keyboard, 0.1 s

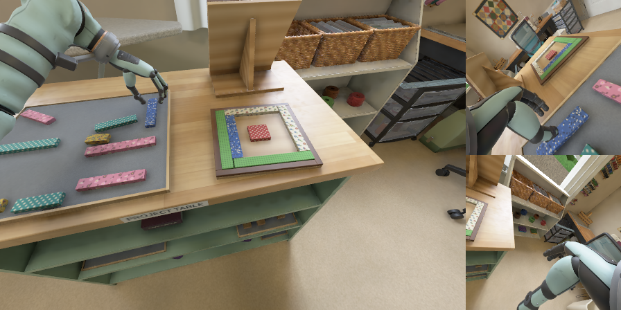R 334 107 81, -10 99 -1, 56 7 82, 81, tips 13 -10 103, 18 89 104, 3 90 105. L -210 255 400, -1 100 -1, -98 -1 -21, 30, tips 13 -18 104, 18 -61 105, 3 -61 106. Base. Camera 1092, 0 77 64, 100 0 0

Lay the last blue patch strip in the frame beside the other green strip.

L> a5 f2 w1 x1
